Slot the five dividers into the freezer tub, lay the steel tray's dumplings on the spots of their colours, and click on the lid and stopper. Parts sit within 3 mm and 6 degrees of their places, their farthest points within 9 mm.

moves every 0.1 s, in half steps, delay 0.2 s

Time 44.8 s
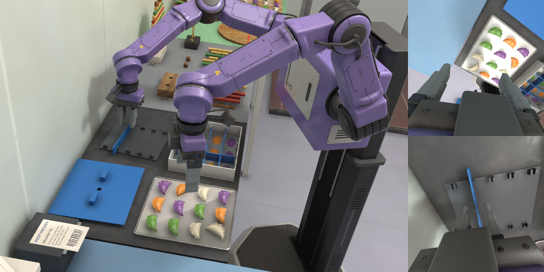C535 R457720574500600500597500475026e515635627 L505677463500600500479500598094e579588485

R499536502
R499526502
hold
hold
R500500500502500501478
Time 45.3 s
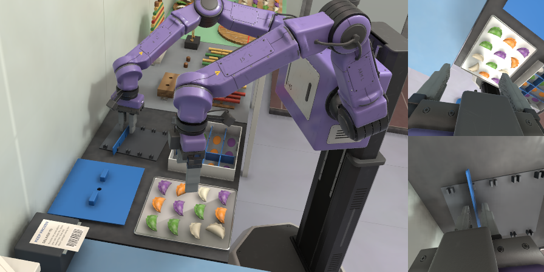C535 R457727574500600500597500476022e514638626 L505677463500600500479500598094e579588485

hold
hold
hold
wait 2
R500484500
R500464500
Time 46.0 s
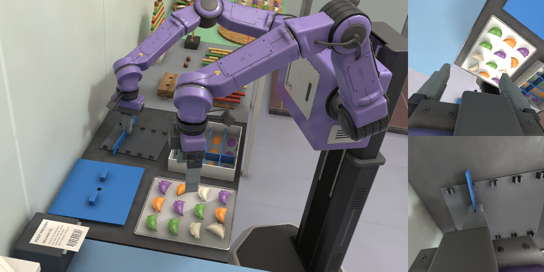C535 R457727574500600500597500476002e514638626 L505677464500600500479500598094e579588485

R500440500
R504426499
R524430497
R548442495498494499500
R577462492498468499500
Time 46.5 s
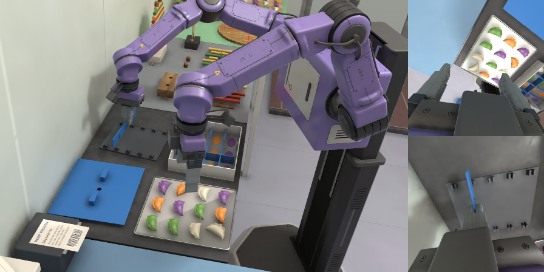C535 R457716574499600500597501476002e516632628 L505677463500600500479500598094e579588485

R596478490498436499500
R616494488499408497500e523464545
R627504485499394497500e522470541
R634508483497388497500e521476539
R636510484497384497500e518482533
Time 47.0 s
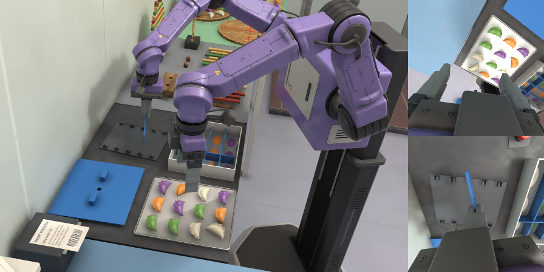C535 R477711572500600499598501520002e520624637 L505677464500600500479500598094e579588485

R635510486497384497500
R635510486497384495500
R626510487499392496500
R616508488499402496500
R589506492499422496500
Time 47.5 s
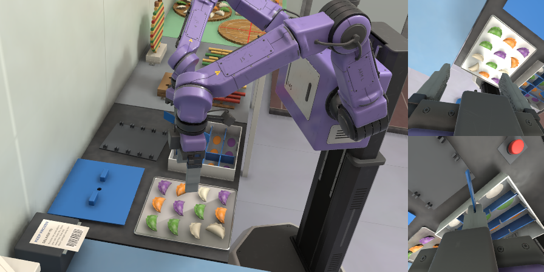C535 R505713569503600498553500585002e524620642 L505677464500600500479500598094e579588485

R565504494499444497500
R537502497499468497500
R518502497
hold
hold
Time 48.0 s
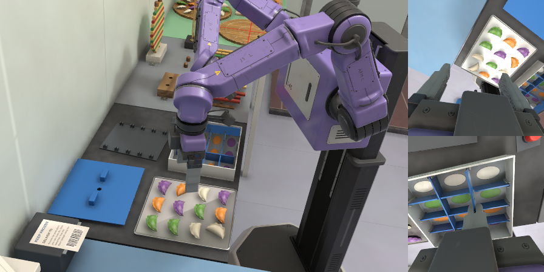C535 R518714568505600499516500599002e524619642 L505677464500600500479500598094e579588485

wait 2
R500502500
R498506499
R498510499
R498512499
R497514501
R496512501
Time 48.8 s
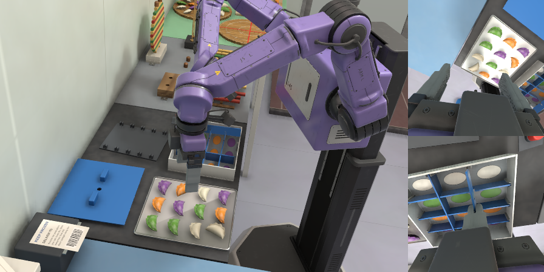C535 R518715568505600499516500599002e523620641 L505677463500600500479500598094e579588485

R495512503501500503500
R496508501501500504500
R498508499502500507500
R500508500501500509500
R502512501
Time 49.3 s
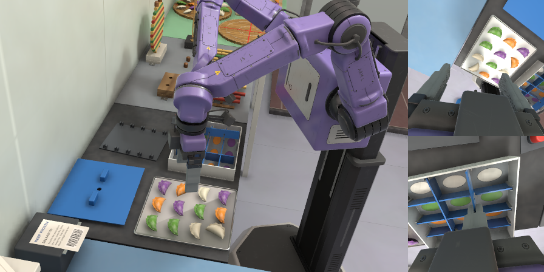C535 R517718568504600499516500599002e523621640 L505677463500600500479500598094e579588485

R502514501501500504500
R502516501
R500514500
R500514500
R500514500
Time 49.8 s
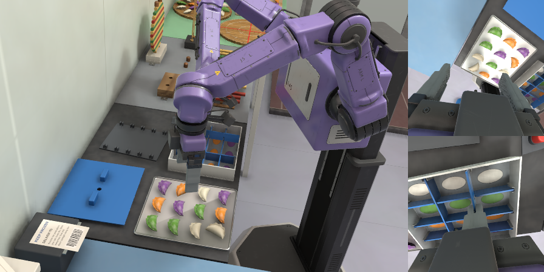C535 R517720568500600500516500599002e522621639 L505677464500600500479500598094e579588485

R500514500
R500514500
R500514500
R502516501
R502516501
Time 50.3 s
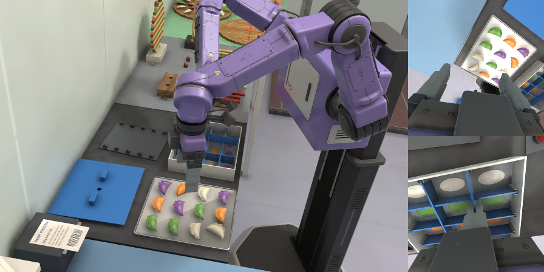C535 R517723568500600500516500599002e521622638 L505677463500600500479500598094e579588485

R500514500
R500514500500500500516
R500510500
hold
hold
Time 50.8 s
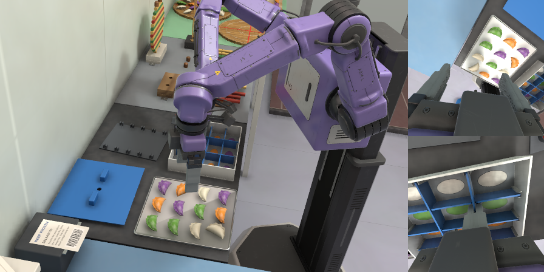C535 R517726568500600500516500599018e520624637 L505677463500600500479500598094e579588485

hold
hold
R500482500 L498512514499504502465
R500462500 L492526531499512504500
R498438506 L486550556498520506500
R495426515 L480568580499528508500
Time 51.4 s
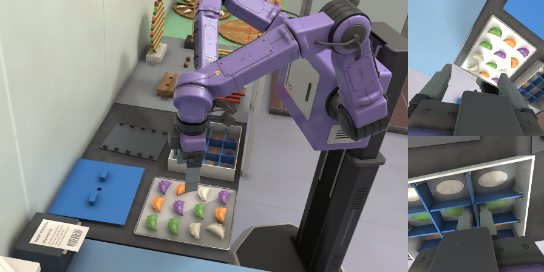C535 R517726568500600500516500599018e521623637 L505678464499600500480500598060e578589486

R486430535 L476586599499536510500
R477440558500502500500 L474596611501540511500
R465452585500510500500 L472600617501542511500
R456460608500518500500 L472600617503542511500
R450464625501524498500 L473598615503540511500
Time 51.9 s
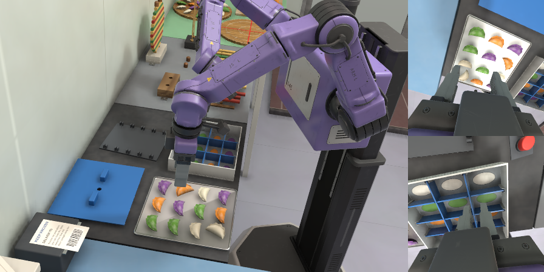C535 R514712574500600500516500599018e528617649 L500694482494600500502500600059e571592490

R447466636503526499500 L474596609503536511500
R445466642503528499500 L477594596501526509500
R442468645502528501500e580526590 L479590577
R442468645502530501500 L483578551
R442468645502530501500 L488560530
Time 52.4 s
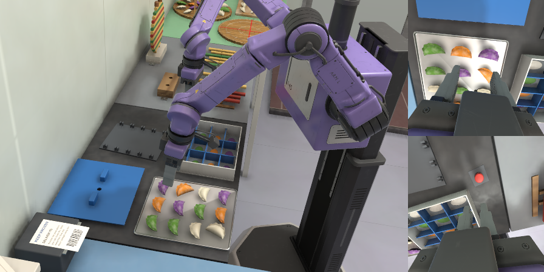C535 R504704600500600499533501594018e544621672 L495714504487599503527500596059e559601497

R442466645503530499500e562554561 L494538513
R443466646503528499500e553576556
R445468640503526499500e538586544
R451474629504526499500e527580532
R460478603504522501500e513556517
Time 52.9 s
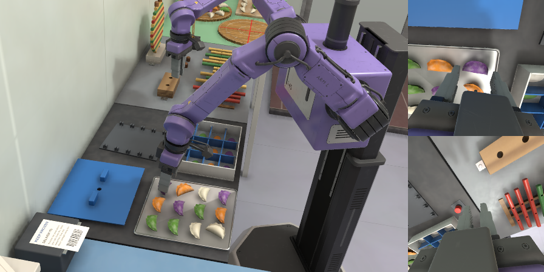C535 R492697630500600499551501586018e557634685 L493724510487599504528500596059e555607500

R471484575504516501500e508534509
R484490543e501514503
R492496523503504499500e501508503
Re498502499
hold
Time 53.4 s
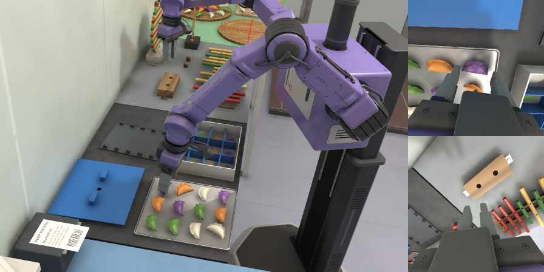C535 R485693647500600499561501579018e559642687 L493724510487599504528500596059e555606500

hold
hold
L498508499502502501500
L496516501502504501500
L493526502
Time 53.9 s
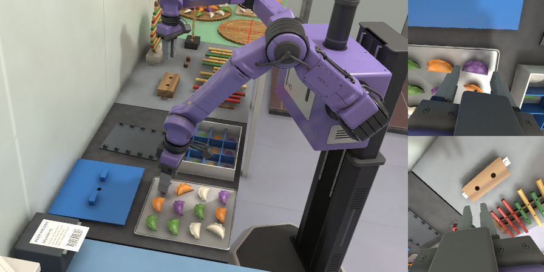C535 R485694648500600500561500579018e559642687 L493724510487599503528500596059e555607500

L493526502
L496520501
hold
hold
L502500501500500500497
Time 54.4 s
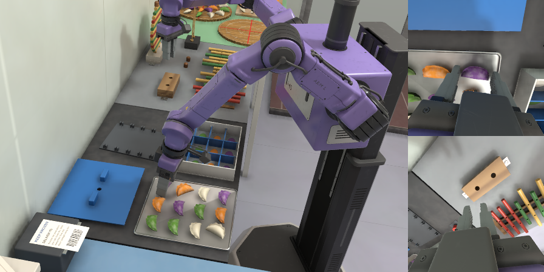C535 R485694648500600500561500579018e559642687 L491729510487599505530500595059e552610499

hold
hold
hold
L500500500500500500497
hold
